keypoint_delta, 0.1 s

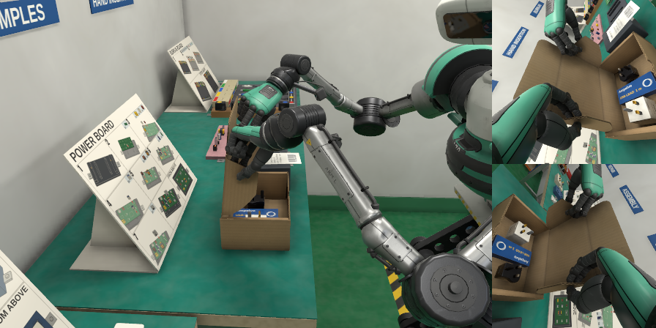R -6 386 1010, -48 88 3, -43 -21 -88, 4, tips 14 39 121, 22 56 123, 6 61 123, -10 41 57, -22 41 51. L -23 387 798, -49 87 7, 26 23 -94, 4, tips 15 -39 121, 23 -57 123, 6 -59 123, -10 -42 56, -22 -41 51. Base. Camera 571, -1 42 91, 100 3 0

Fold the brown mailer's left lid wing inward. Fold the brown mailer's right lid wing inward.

R501501495505501498511505504t502508498i500499500m500495499r499501499l500500500 L502501505504501501509506494t502491498i499503500m500505499r500500500l500500500
